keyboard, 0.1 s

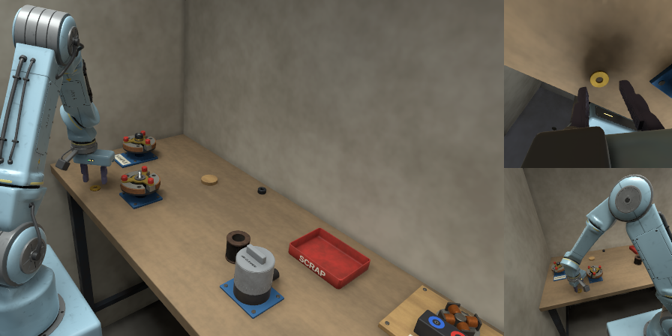R -422 598 1023, 0 100 0, 100 0 -6, 42. Camera 633, 4 46 89, 100 -9 0

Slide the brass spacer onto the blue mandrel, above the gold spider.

> f1 w1
